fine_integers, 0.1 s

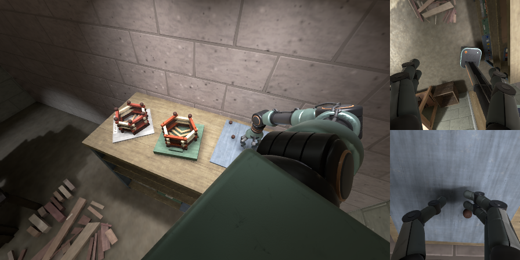R 239 -643 926, 0 0 -100, 87 49 0, 32, tips 0 -25 145, 12 24 147, -12 24 147. L 378 354 1441, 0 0 -100, 0 -100 0, 126, tips 0 75 145, 12 -74 147, -12 -74 147. Base. Head -45 50. Camera 104 -53 1683, 45 -45 -77, -71 -71 0
23928,-64287,92562,-15885,-27081,12,3176,0,-2502,14530,1152,2401,14675,-1152,2366,14673,37798,35400,144111,31379,1,-6,12610,0,7514,14545,1151,-7409,14653,-1152,-7409,14653,0,0,0,-7841,8741

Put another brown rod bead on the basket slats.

23902,-64426,92448,-15884,-27065,-18,3161,0,-2511,14527,1151,2450,14640,-1152,2374,14668,37767,35165,144174,31398,-1,-26,12610,0,7514,14545,1152,-7409,14653,-1151,-7409,14653,-4077,-4173,1193,-7818,8732
